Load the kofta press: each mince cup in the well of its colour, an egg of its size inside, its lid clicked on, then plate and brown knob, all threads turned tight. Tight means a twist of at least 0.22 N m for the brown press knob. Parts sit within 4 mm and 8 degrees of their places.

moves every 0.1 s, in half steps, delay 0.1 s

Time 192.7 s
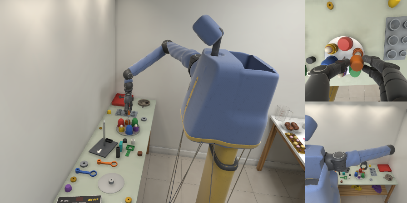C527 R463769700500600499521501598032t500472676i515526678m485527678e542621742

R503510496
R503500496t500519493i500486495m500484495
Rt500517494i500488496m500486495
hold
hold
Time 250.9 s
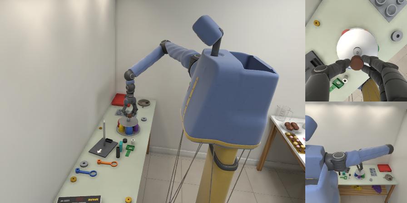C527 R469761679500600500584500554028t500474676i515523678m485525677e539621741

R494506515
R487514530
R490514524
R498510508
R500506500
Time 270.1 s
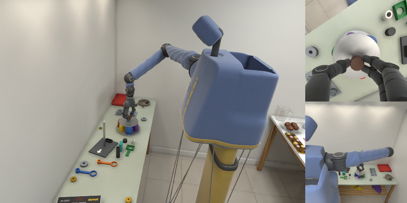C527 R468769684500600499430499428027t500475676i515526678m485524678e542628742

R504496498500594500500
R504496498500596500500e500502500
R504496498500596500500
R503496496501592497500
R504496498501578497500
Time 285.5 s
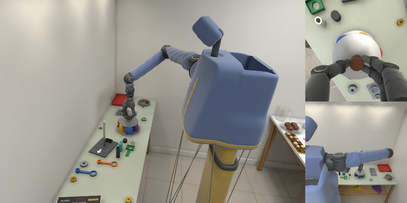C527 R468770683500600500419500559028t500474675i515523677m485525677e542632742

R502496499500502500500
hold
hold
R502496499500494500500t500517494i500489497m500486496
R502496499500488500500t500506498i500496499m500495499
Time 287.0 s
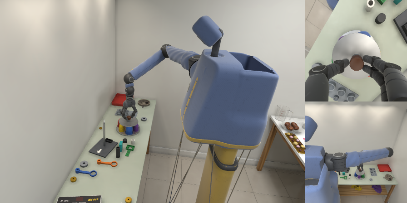C527 R468770684500600499416500446037t500470676i515528677m485529677e542630742

R501496497500406500500i500502501m500502501
R501498497500408500500i500502501
R501496497500406500500e495496498
R502496499500406500500t500499501
R499496498501406502500
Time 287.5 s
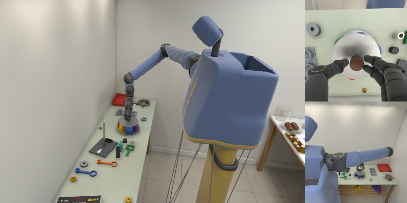C527 R468770683500600499491499400041t500468676i515531678m485531678e541628742

R501498497501408502500e495494498
R501496497500406500500
R501496497500406500500
R502498499501406502500e497494499
R501496497501404502500
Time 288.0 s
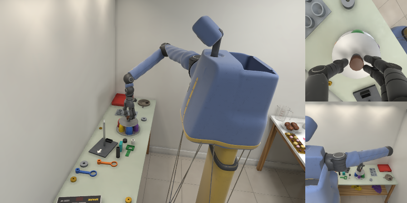C527 R467770683500600499573500431042t500467677i515531678m485531678e540627741

R503496496500406500500
R503498496500408500500
R501496497501408502500e494496497
R501496497501406502500
R503496496500406500500
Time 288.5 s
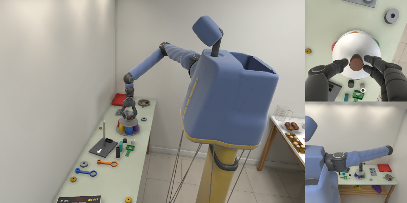C527 R467770683500600500599500514042t500467677i515531678m485531678e538625741

R504498495500420500500e495494498
R503496496500438500500
R501496497500466500500
hold
hold
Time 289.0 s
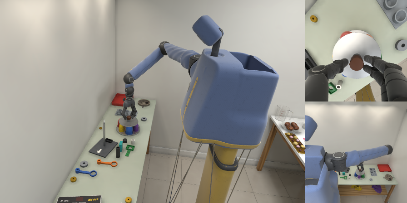C527 R467770683500600500576500565042t500467677i515531678m485531678e537624741

R502496499t500505500i500496500m500495500
Rt500511500i500495500
R502496499501502502500t500506500i500495500m500494500
R502496499501506502500t500501500i500495500m500494500
R502498499500518500500t500499499i500499500m500494500
R502498499500532500500t500508498i500497499m500497499
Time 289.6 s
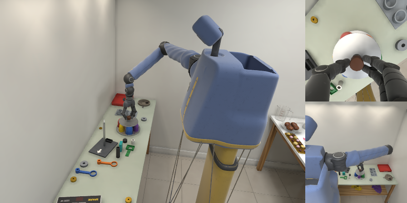C527 R467770683500600500578500563032t500472677i515527678m485526679e538624741

R502496499500552500500t500517495i500491497m500492497
R502496499500570500500t500523492i500486496m500487495
R502496499500582500500t500519493i500488496m500488496e499506498
R504496498500588500500t500519493i500487496m500487496
R504496498500590500500t500520492i500486495m500486495
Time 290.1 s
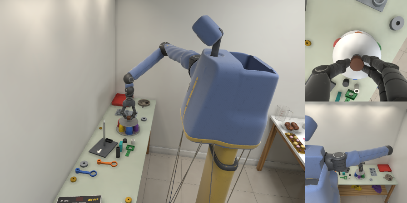C527 R467770683500600500599500514028t500474677i515525678m485525678e538625741

R504496498500590500500e503504501
R504496498500590500500
R504496498500588500500
R504496498500588500500
R504496498500592500500e503504501
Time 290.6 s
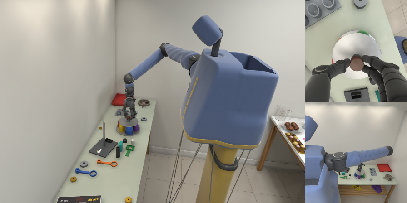C527 R467770684500600500575500434028t500474677i515525678m485524678e539627741

R504496498500590500500
R503496496500588500500
R501496497500576500500
R501496497500560500500e500500500
R501496497500536500500
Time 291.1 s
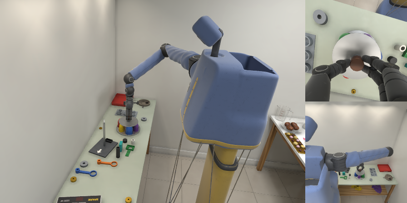C527 R468770684500600500503500400028t500475676i515525678m485525678e541628742

hold
hold
R501496497500520500500t500521492i500485495m500485495
R501496497500542500500
R501496497500550500500
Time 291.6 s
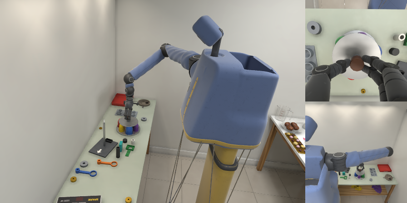C527 R468770684500600500481500402028t500475676i515525678m485525678e541628741

R501496497501552502500
R501496497501552502500
R499496498500550500500e497498499
R499496498500550500500
R499496498500548500500
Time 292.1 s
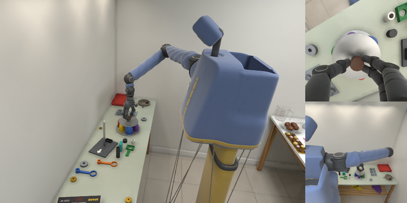C527 R468770684500600500437500422028t500475676i515525678m485525678e541629742

R499496498500530500500
hold
hold
R499496498500528500500
R499496498502554499500
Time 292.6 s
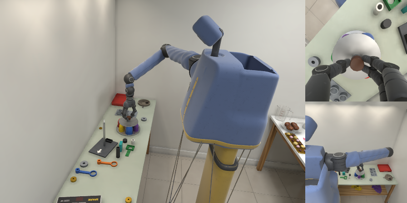C527 R468770683500600499421500439028t500475676i515525678m485525678e541629742

R499496498503562501500
R499496498501558502500
R500496500500536500500
R500496500500514500500
hold
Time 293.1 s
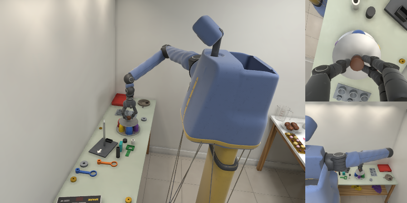C527 R468770683500600500402500481028t500475676i515525678m485525678e542630742

hold
R502496499500500500500
hold
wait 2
R502496499500500500500
hold
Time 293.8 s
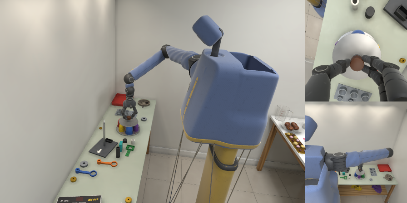C527 R468770683500600499402500481028t500475676i515525678m485525678e542630742

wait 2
Rt500514495i500489497m500489496
Rt500504499i500497499m500497499
Rt500499500i500501500m500501500
Rt500498500i500502500m500502500
Rt500497500i500503500m500503500
R503498496t500496500i500504500m500504500
Rt500491500i500510500m500508500
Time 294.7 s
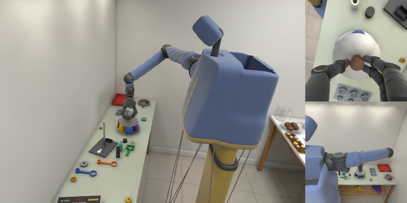C527 R468770683500600499402500481034t500472677i515528678m485527678e542630742

Ri500506500m500507500
hold
hold
R502492499
R500476500501502502500
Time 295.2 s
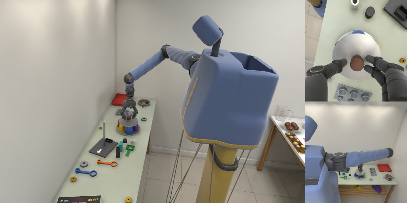C527 R468770683500600499402500481050t500463677i515536678m485535678e542631742

R499456498
R503432496
R511416496
R536418494
R561430491
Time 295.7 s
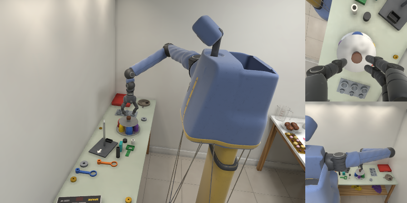C527 R468757683499600500402499482050t500463677i515535678m485535678e548627744

R569444489
R565460489501500497500
R548474492
R527484495
R511490496
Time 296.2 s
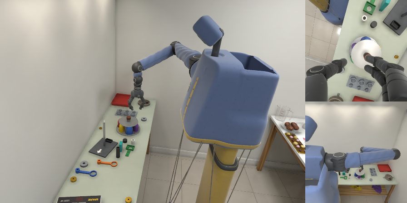C527 R484743682499600500402499482050t500463677i515535678m485535678e561623747

hold
hold
hold
hold
hold
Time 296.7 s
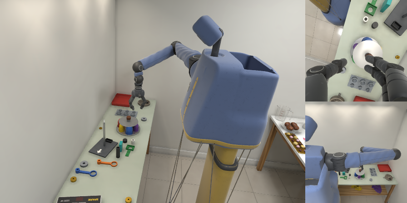C527 R485743682500600500402500482050t500463677i515535678m485535678e563623747

R504498498
hold
hold
hold
hold
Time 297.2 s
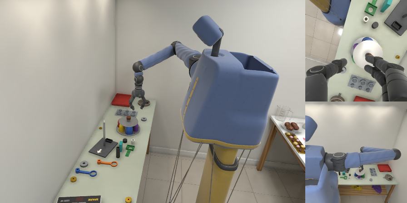C527 R485743682500600500402500482050t500463677i515535678m485535678e563623747

done
